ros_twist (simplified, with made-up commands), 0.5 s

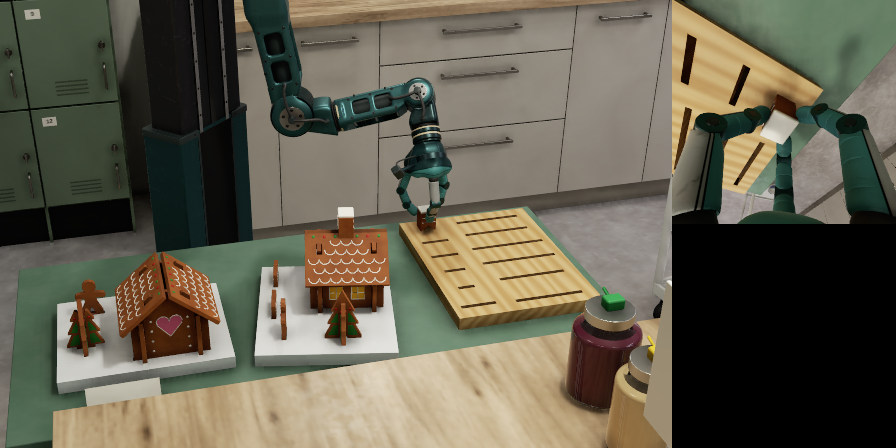R 398 117 66, 0 0 -100, -71 70 0, 33, tips 0 -26 152, 21 12 152, -21 12 152. Base. Camera 1236 -1546 1030, -47 74 -47, 84 53 -1

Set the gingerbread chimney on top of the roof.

twist: {linear: {x: 0.000, y: 0.000, z: 0.022}, angular: {x: 0.00, y: 0.00, z: 0.00}}
gripper: {position: 0.018}
thumb: {thumb_x: 0.000, thumb_y: 0.000, thumb_z: 0.000}
index: {index_x: 0.000, index_y: 0.000, index_z: 0.000}
middle: {middle_x: 0.000, middle_y: 0.000, middle_z: 0.000}
cmd_vel: {linear: {x: 0.000, y: 0.000}, angular: {z: 0.000}}
